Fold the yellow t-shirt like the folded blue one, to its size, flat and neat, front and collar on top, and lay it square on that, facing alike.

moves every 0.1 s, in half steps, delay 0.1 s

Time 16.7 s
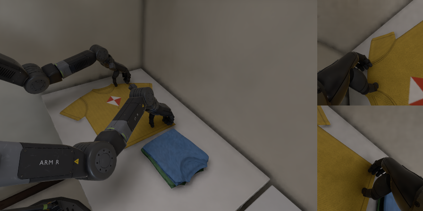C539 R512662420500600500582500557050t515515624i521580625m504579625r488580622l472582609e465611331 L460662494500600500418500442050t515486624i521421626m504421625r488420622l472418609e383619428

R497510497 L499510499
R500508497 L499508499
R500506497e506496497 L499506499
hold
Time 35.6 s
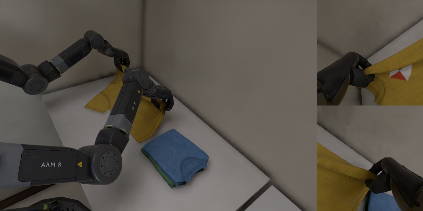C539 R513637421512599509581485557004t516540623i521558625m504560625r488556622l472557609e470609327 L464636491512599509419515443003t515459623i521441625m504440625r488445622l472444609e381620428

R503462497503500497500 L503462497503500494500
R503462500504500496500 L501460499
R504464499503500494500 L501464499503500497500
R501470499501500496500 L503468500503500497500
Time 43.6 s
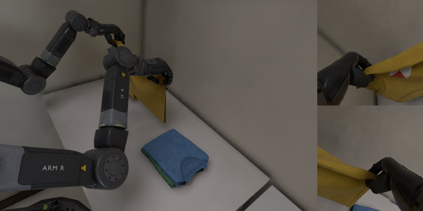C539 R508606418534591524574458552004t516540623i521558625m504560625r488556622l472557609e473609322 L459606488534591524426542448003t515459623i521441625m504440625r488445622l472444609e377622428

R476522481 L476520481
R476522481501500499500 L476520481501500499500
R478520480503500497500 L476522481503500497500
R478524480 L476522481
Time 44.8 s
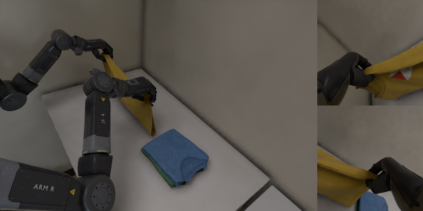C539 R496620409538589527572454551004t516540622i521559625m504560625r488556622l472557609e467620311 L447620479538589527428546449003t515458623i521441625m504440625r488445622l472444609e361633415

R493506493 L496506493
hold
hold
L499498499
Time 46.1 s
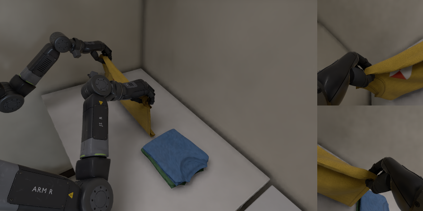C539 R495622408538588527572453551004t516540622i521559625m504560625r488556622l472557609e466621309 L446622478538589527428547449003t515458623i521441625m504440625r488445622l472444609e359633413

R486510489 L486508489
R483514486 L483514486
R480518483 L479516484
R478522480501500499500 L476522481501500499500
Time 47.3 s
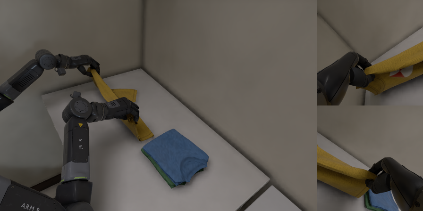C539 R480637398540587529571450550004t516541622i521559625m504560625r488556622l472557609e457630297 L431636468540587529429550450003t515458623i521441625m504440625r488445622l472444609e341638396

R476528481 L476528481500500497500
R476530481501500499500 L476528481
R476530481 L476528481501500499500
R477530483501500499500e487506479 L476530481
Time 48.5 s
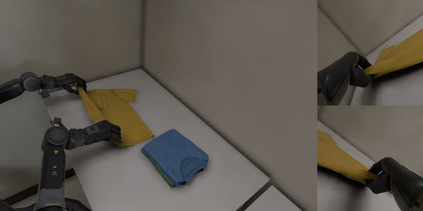C539 R465656387544585531569447549004t516541622i521559625m504560625r488556622l472557609e446635283 L416655457543585531431553451003t515458623i521441625m504440625r488445622l472444609e318632382

R482524484 L482524487
R485520487 L486520489
R489516491 L489516489
R492512494 L492512491
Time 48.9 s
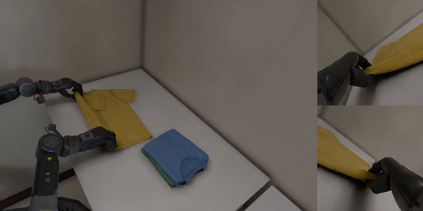C539 R461660385544585530569447549004t516541622i521559625m504560625r488556622l472557609e444635281 L412660455543585530431553451003t515458623i521441625m504440625r488445622l472444609e314630380

R493508496e500500497 L494508494
R497504497
hold
hold
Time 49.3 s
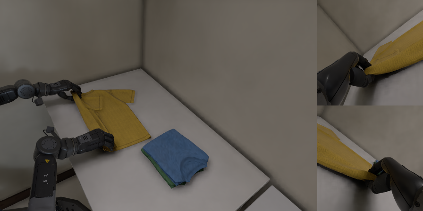C539 R460661384544585530569447549004t516541622i521559625m504560625r488556622l472557609e444635280 L411661454543585530431553451003t515458623i521441625m504440625r488445622l472444609e313629380

hold
hold
R504500501 L504500501
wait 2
R503500500 L501500501
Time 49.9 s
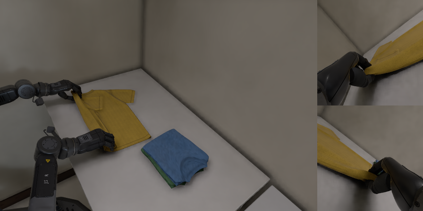C539 R461661384544585530569447549004t516541622i521559625m504560625r488556622l472557609e444635281 L411661454543585530431553451003t515458623i521441625m504440625r488445622l472444609e313630380

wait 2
Rt500504499 Lt500497499l500499500
L501498499t500504501i500501500m499500500r500496500l500496500
R501498499t500502500i500497499r500501500l500501500 L501496499t500508501i500498500m500499500r500494500l500493500
R501496499t500496501i500501500m500501500r500504500l500504500 L501496499t500508501
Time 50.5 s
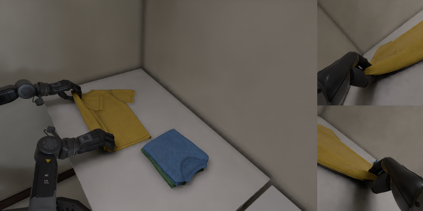C539 R461661384544585530569447549004t516540623i521559625m504560625r488556622l472558609e444635281 L411661454543585530431553451007t515463624i521441625m504440625r488441622l472440609e313629380

R500496500t499490501i500505500m500504500r500508500l500507500 L501496499t500509501i500495500m500496501r500495500l500494500
R500496500t499492501i500503500m500502500r500505500l501505500 L500496500t500504500i500498500m500498500r500498500l500498500
R499496499t499491501i500506501m500505501r500507500l501507500 L499496499t500505500i500495500m500495500r500495500l500495500
R500496497t500496501i500503501m500502501r500503500l500504500 L500496497t500501500i500498500m500498500r500498500l500498500
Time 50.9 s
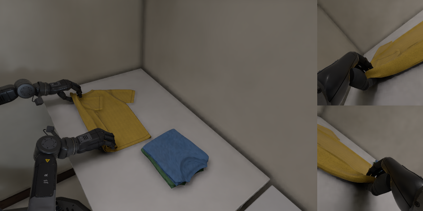C539 R460660384543585531569447549018t515531624i521563625m504564625r488563622l473565609e443635280 L411660454543585530431553451019t515470624i521436625m504436625r488436622l472434609e313629380

R500496497t500494500i500506500m500505500r500506500l500506500 L500494497t500505500i500495500m500495500r500494500l500495500
R500496497t500499500i500501500m500501500r500501500l500501500 Lt500502500i500498500m500498500r500498500l500498500
R500496497t500495500i500505500m500506500r500506500l500506500 L499496499t500506500i500494500m500494500r500494500l500494500
R499496499t500499500i500501500m500502500r500502500l500502500 L499496499t500502500i500498500m500498500r500498500l500498500
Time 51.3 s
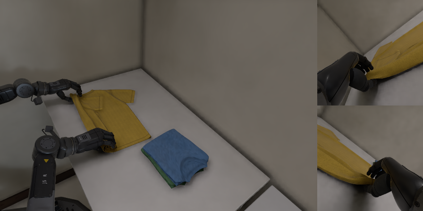C539 R460660384544585530569447549027t515526625i521568626m504568625r488568622l472570609e443635280 L410659454543585530431553451028t515475624i521432625m504432625r487431622l472429609e312629379

R497496497t500494500i500506500m500506500r500506500l500507500 L497494497t500506500i500494500m500494500r500494500l500494500
R496496496t500499500i500501500m500501500r500501500l500501500 L497494494t500502500i500498500m500498500r500498500l501498500
R496496496t501494500i500506500m500505500r500505500l500505500 L497494494t500507500i500494500m500493500r500494500l501493500
R496494496t501499500i500501500m500501500r500501500l500501500 L496494496t500502500i500498500m500498500r500498500l500498500
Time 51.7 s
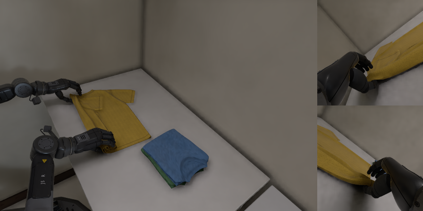C539 R459659383544585530569447549036t515522625i521572626m504573625r488573622l472575609e443635280 L409658453543585531431553451038t515480624i521426625m504426625r487426622l473424609e311628379

R494494494t500494500i500506500m500506500r500506500l500506500 L494496494t500507500i500494500m500494500r500494500l500494500
R493494493t500498500i500501500m500501500r500501500l500501500 L493496493t500502500i500498500m500499500r500498500l500499500
R493494493t500494500i500506500m500506500r500506500l500505500 L493494493t500506500i500494500m500494500r500494500l500494500
R493494493t500499500i500501500m500501500r500501500l500501500 L493492493t500502500i500499500m500499500r500498500l500499500
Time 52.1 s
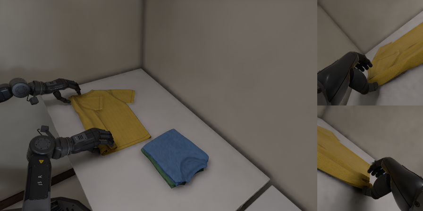C539 R457658382544585531569447549045t515517625i521577626m504577625r488577622l472579610e442636279 L408658452543585530431553451049t515485624i521421625m504421625r487421622l472419610e309627377

R490494493t500494500i500506500m500506500r500506500l500506500 L490492493t500505500i500495500m500495500r500495500l500495500
R489496491t500498500i500501500m500501500r500501500l500501500 L489494491t500502500i500499500m500499500r500499500l500499500
R487494490499500501500t500494500i500506500m500506500r500506500l500505500 L487494490t500504500i500496500m500496500r500496500l500496500
R486494489499500504500t500498500i500501500m500501500r500501500l500501500 L486492489499500501500t500502500i500498500m500498500r500499500l500499500
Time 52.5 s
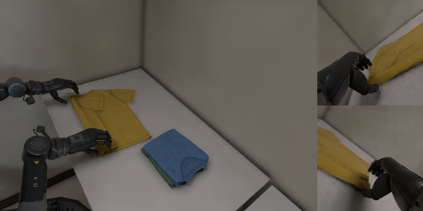C539 R454657380543585530569447549054t515513625i521581626m504582626r488582622l472584610e440636277 L405656450543585530431553451056t515489624i521418625m504418625r487417622l472414610e307625376

R485492487499500504500t500495500i500505500m500504500r500505500l501503500e497500494 L485492487497500506500t500503500i500496500m500496500r500497500l500497500
R485492487496500504500t500498500i500502500m500501500r500502500 L485492487497500506500i500498500m500498500l500499500
R487490490496500504500t500497500i500503500m500503500r500503500l500503499 L487490490497500506500t501502500i500498500m500498500r500497500l500498500
R489492491497500506500 L490490493496500504500
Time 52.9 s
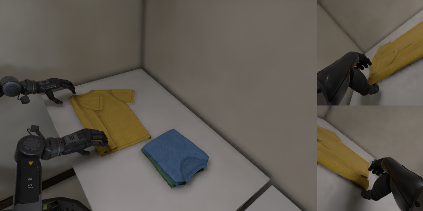C539 R450655377541587528571450550061t515509625i521585626m504585626r488586622l473587610e439636276 L401655447540587529429550450062t515492624i521414625m504414625r487414622l472411609e304623374

R496490496497500506500 L496488496496500504500t500501500r500499500
R500486497496500507500l500501500 L500488497496500507500
R503482500496500507500 L503484500496500507500
R504480501497500506500 L504480501496500507500
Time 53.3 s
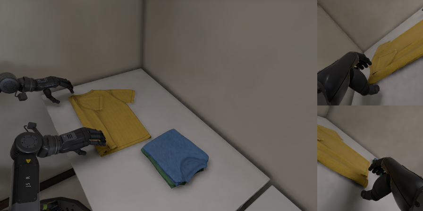C539 R449653376537589526573455551063t515508625i521586626m504586626r488587622l472589609e439636277 L400652446537589526427545449064t515493624i521414625m504414625r487413622l472412610e305623374

R506478503496500504500 L504476501497500506500
R506476503494500506500 L504474501496500507500
R506472503496500507500 L506472503496500507500
R506470503494500508500 L507470504494500506500
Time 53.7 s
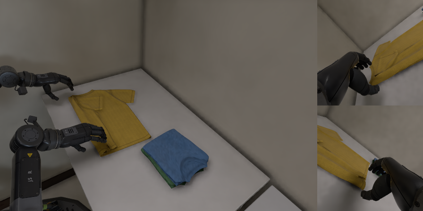C539 R450648377533591523575460553064t515508625i521586626m504586626r488587622l472589609e439637280 L400647447533592523425540447064t515493624i521414625m504414625r487413622l472412610e306625376

R510468504494500508500e510500527 L511466506496500507500
R513464507494500508500e513498530 L511464506494500508500
R514462509494500508500e511498534 L516462507494500508500
R514462509494500508500 L516462507494500508500
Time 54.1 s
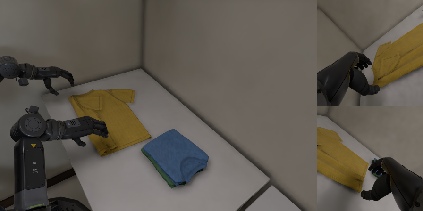C539 R451641378527594520577466554064t515508625i521586626m504586626r488587622l472589609e441636286 L402640448528594520423534446064t515493624i521414625m504414625r487413622l472412610e310627383

R510476504 L511474506496500507500
R506490503
hold
hold
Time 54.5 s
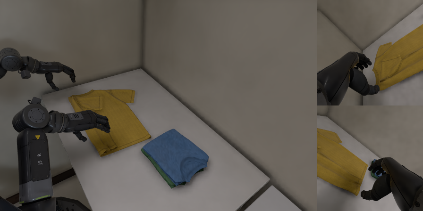C539 R452638379525595518578469555064t515508625i521586626m504586626r488587622l472589609e442636289 L403637449525595518422531445064t515493624i521414625m504414625r487413622l472412610e312628388

hold
hold
L504500501
R506500500 L506500500
hold
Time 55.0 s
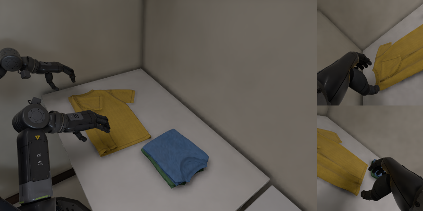C539 R452638379525595518578469555064t515508625i521586626m504586626r488587622l472589609e442636289 L403637449525595518422531445064t515493624i521414625m504414625r487413622l472412610e312628388

R504500499
hold
hold
R507500504499500501500 L511498503
R513500507497500503500i500499500m500499500r500499500l500499500 L520498506499500501500r500501500l500499500
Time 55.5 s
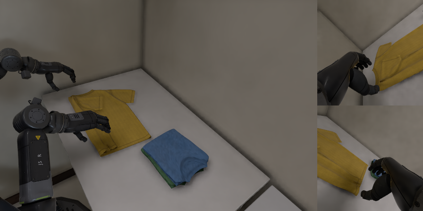C539 R453638379525595518578469555064t515508625i521586626m504586626r488587622l472589609e442636289 L404637449525595518422531445064t515493624i521414625m504414625r487413622l472412610e313629389

R523500511497500506500t500504500 L530500510496502504500
R527498516497500506500t500501500r500498500l500498500 L537500514496500507500t500499500
R534498520496500507500t500502500m500499500r500499500l500499500 L548500517496500507500i500501500m500501500l500498499
R537500523494500508500t501506500i500497500m500497500r500498500l500499500 L556500520494500508500i500501500m501500500r500501500l500501500
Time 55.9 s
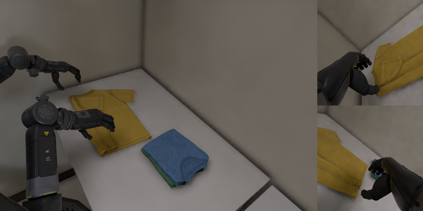C539 R458638382522596515579474556061t515509625i521585626m504585626r488585622l472587609e444636293 L411638451522596515421526445063t515492624i521414625m504414625r487414622l472411609e321632397

R541502524494500508500t500499500i500501500m500499500l500499500 L561500522494500508500t500495500i500503500m500501500
R542502526494500508500t500504500i500498500m500498500r500498500l500498500 L562500523494500508500t500498500i500502500m500502500r500501500l500502500
R545502526494500508500t500499500e525488528 L562502523494500508500t500496500i500502500r500501500
R544504527494500508500t500501500m500498500r500498500l500498500e525486528 L562502523496500507500t500501500r500501500l500501500
